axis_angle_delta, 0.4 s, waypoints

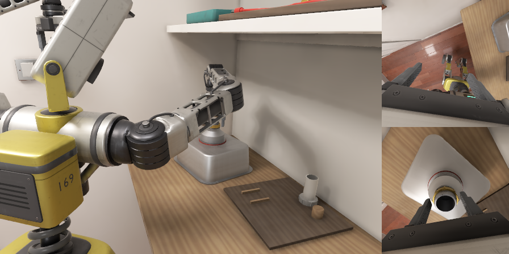R 579 -270 1039, 0 0 -100, 9 -100 0, 70. L 333 228 1318, 0 0 -100, 0 -100 0, 110. Base. Camera -468 -459 1388, 91 25 -33, 26 -96 1

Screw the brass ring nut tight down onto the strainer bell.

right position: 0.0 0.0 0.0; rotation: -0.01 0.06 -1.00 0.1; gripper: 5.6
base: 0.0 0.0 0.0
